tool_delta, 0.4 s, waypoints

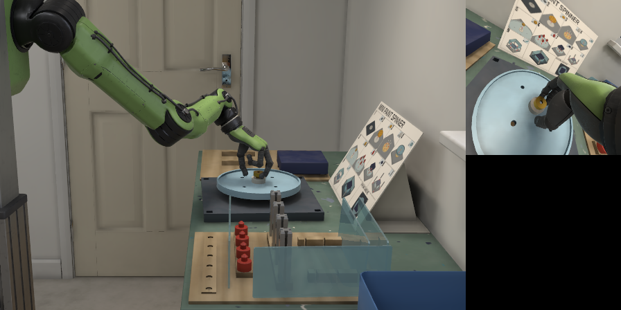R 66 534 1758, 1 100 0, 97 -1 -25, 36, tips 15 23 124, 25 78 126, 6 72 126, -10 40 66. Base. Camera 627, 0 27 96, 100 -1 0

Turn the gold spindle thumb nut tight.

R509523501500500500493t500500500i497488498m500498499r500500499 B500500500
